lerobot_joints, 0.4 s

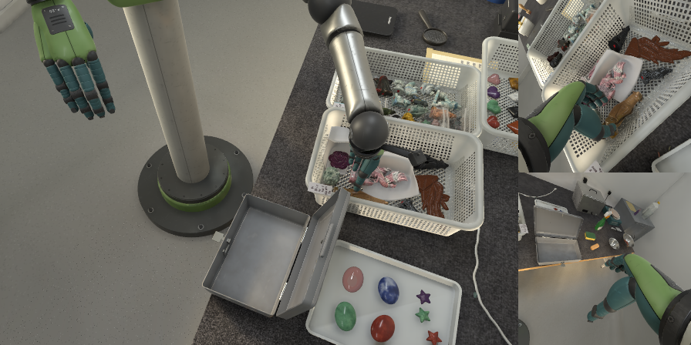R joints 97 49 -79 124 69 -88 69, 486 -140 427, 0 0 -100, 100 10 0, 96, tips 15 -12 123, 21 106 124, 4 106 125, -13 107 122, -28 104 102. L joints 59 27 -58 46 47 -98 144, 637 351 93, 20 -22 -95, 61 -73 30, 47, tips 15 -16 124, 21 -78 125, 4 -78 125, -12 -79 122, -27 -81 109. Camera 1034 -49 896, -52 18 -84, 34 94 0
{"right_j1.pos": 97.2, "right_j2.pos": 48.9, "right_j3.pos": -78.8, "right_j4.pos": 124.3, "right_j5.pos": 68.6, "right_j6.pos": -87.9, "right_j7.pos": 68.8, "right_grip.pos": 100, "right_thumb_x.pos": 14.9, "right_thumb_y.pos": -12.0, "right_thumb_z.pos": 123.1, "right_index_x.pos": 21.1, "right_index_y.pos": 105.6, "right_index_z.pos": 124.2, "right_middle_x.pos": 3.9, "right_middle_y.pos": 106.3, "right_middle_z.pos": 125.3, "right_ring_x.pos": -12.6, "right_ring_y.pos": 106.7, "right_ring_z.pos": 121.6, "right_little_x.pos": -28.2, "right_little_y.pos": 104.3, "right_little_z.pos": 102.2, "left_j1.pos": 59.2, "left_j2.pos": 26.6, "left_j3.pos": -58.4, "left_j4.pos": 45.7, "left_j5.pos": 47.2, "left_j6.pos": -97.7, "left_j7.pos": 143.5, "left_grip.pos": 49, "left_thumb_x.pos": 15.3, "left_thumb_y.pos": -15.9, "left_thumb_z.pos": 124.1, "left_index_x.pos": 21.0, "left_index_y.pos": -78.3, "left_index_z.pos": 125.1, "left_middle_x.pos": 4.1, "left_middle_y.pos": -78.2, "left_middle_z.pos": 125.2, "left_ring_x.pos": -12.4, "left_ring_y.pos": -79.1, "left_ring_z.pos": 121.6, "left_little_x.pos": -27.2, "left_little_y.pos": -81.1, "left_little_z.pos": 109.0}

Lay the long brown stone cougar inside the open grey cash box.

{"right_j1.pos": 97.1, "right_j2.pos": 48.9, "right_j3.pos": -78.8, "right_j4.pos": 124.3, "right_j5.pos": 68.6, "right_j6.pos": -87.9, "right_j7.pos": 68.8, "right_grip.pos": 100, "right_thumb_x.pos": 14.9, "right_thumb_y.pos": -12.0, "right_thumb_z.pos": 123.1, "right_index_x.pos": 21.1, "right_index_y.pos": 105.6, "right_index_z.pos": 124.3, "right_middle_x.pos": 3.9, "right_middle_y.pos": 106.3, "right_middle_z.pos": 125.3, "right_ring_x.pos": -12.6, "right_ring_y.pos": 106.7, "right_ring_z.pos": 121.6, "right_little_x.pos": -28.2, "right_little_y.pos": 104.3, "right_little_z.pos": 102.2, "left_j1.pos": 59.0, "left_j2.pos": 26.1, "left_j3.pos": -58.5, "left_j4.pos": 44.6, "left_j5.pos": 46.8, "left_j6.pos": -96.8, "left_j7.pos": 143.3, "left_grip.pos": 50, "left_thumb_x.pos": 15.4, "left_thumb_y.pos": -15.7, "left_thumb_z.pos": 124.1, "left_index_x.pos": 20.9, "left_index_y.pos": -78.5, "left_index_z.pos": 125.2, "left_middle_x.pos": 4.1, "left_middle_y.pos": -78.1, "left_middle_z.pos": 125.4, "left_ring_x.pos": -12.5, "left_ring_y.pos": -78.9, "left_ring_z.pos": 121.6, "left_little_x.pos": -27.2, "left_little_y.pos": -81.1, "left_little_z.pos": 109.0}
